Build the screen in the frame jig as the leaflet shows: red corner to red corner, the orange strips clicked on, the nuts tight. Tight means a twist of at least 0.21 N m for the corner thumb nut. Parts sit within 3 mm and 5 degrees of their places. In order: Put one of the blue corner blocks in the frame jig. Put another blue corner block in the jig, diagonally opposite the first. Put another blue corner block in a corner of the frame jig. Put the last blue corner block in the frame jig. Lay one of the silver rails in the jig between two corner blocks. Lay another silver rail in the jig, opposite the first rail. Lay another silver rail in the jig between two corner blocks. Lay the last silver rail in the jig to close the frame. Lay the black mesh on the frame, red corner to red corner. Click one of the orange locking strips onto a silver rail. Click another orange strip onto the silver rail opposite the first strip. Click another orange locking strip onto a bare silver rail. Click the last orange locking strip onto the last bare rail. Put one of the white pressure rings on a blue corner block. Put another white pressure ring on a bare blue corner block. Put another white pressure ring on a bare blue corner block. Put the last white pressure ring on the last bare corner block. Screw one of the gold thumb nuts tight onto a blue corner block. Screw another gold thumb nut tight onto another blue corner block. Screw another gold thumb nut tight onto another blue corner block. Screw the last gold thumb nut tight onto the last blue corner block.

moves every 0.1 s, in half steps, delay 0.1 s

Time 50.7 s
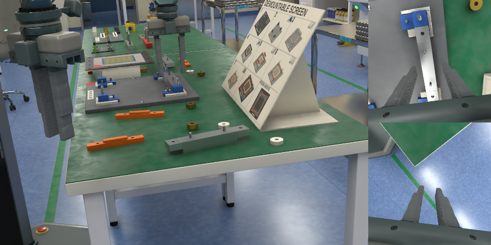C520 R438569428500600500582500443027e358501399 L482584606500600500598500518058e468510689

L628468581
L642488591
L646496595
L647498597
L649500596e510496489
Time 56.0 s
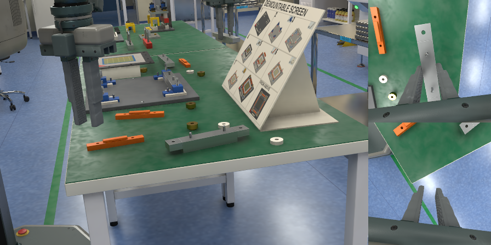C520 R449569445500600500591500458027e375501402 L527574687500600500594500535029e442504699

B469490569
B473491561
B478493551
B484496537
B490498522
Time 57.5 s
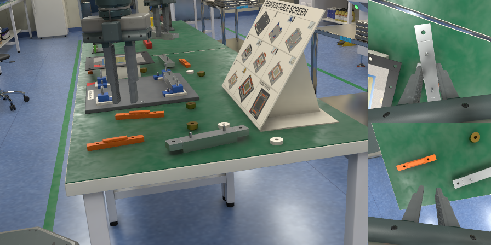C520 R461569474500600500599500485027e402501413 L470574727500600500580500559029e385504716

L467496410503510501500
L457496379501512502500
L449496358501514502500
L447496348501514502500
L444496343501514502500
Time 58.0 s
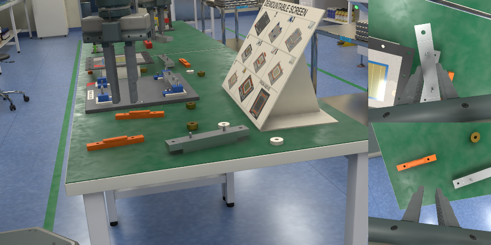C520 R461569474500600500599500485027e402501413 L464574707500600502584499553029e379504720

L444498341499516503500e510498498
L444498341499516503500e520494486
L444498341499516503500
L444498341502516504500
L444496341502516504500
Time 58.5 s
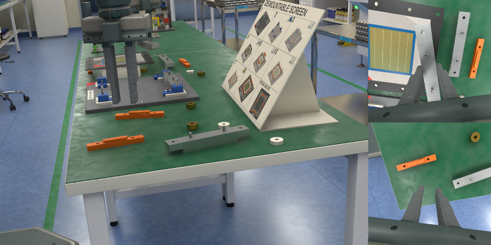C520 R461569474500600500599500485027e402501413 L453574676499600504590499544029e382503718

L444496343501516502500
L444496343501516502500
L446498342501516502500e579498443
L445498340501516502500e588496433
L446498342501516502500e594494419
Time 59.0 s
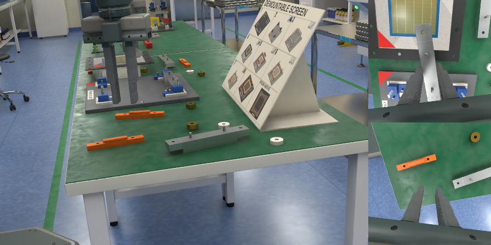C520 R461569474500600500599500485027e402501413 L443574645499600506594499534029e396503709

L444498343501516502500
L444496343501516502500
L445498345501514502500
L446502351501514502500
L449512363501514502500
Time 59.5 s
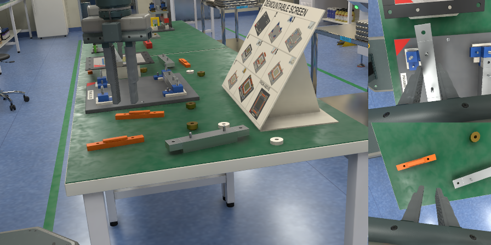C520 R461569474500600500599500485027e402501413 L433574613499600507597500524029e416503688

L461530392
L473550427500508500500
L484560461e521540459
L491558485e509534481
L496540495e502526495
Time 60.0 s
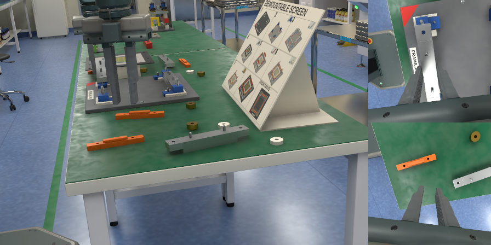C520 R461569474500600500599500485027e402501413 L427581595498600509598500518029e424508675

L497522499e500518496
Le500506500
hold
hold
hold
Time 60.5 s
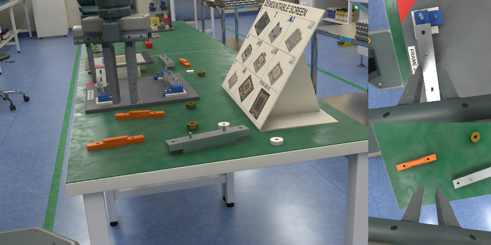C520 R461569474500600500599500485027e402501413 L426586595499600508598500517029e425511674

hold
hold
L497496504
hold
hold
L496498502
L496498502
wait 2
L497504504
L497508504
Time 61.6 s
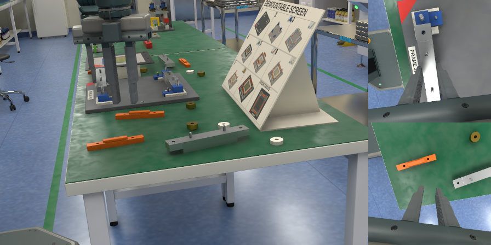C520 R461569474500600500599500485027e402501413 L426586595499600508598500518029e424511674

L498514501
L500514500
L499514498
L499512498
L497512499497500499500
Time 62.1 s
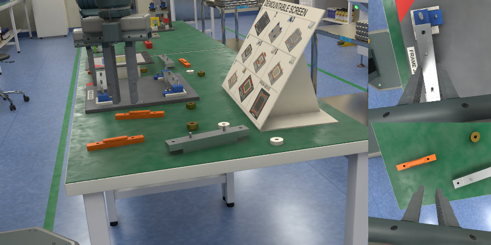C520 R461569474500600500599500485027e402501413 L426589595499600508598500518029e424513674

L497512499493500499500
L498512501490500498500
L498512501488500499500
L496512502490500498500
L497510504492500497500
